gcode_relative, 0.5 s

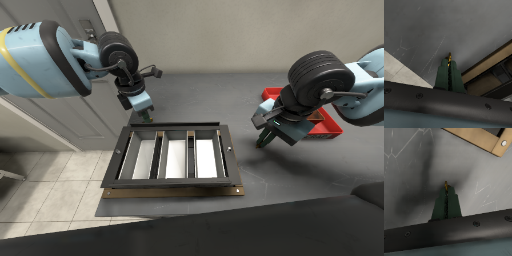R 388 -242 28, -1 0 -100, 86 51 0, 3. L 517 118 29, 1 0 -100, -87 -50 -1, 3. Base. Head -6 53. Camera 212 -8 363, 60 -6 -80, -11 -99 0

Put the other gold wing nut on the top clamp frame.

T1 G91 G1 X0.0 Y-0.1 Z57.6 A0.0 B0.0 C0.0 S0.0
T2 G91 G1 X0.2 Y0.3 Z54.9 A0.0 B0.0 C0.0 S0.0
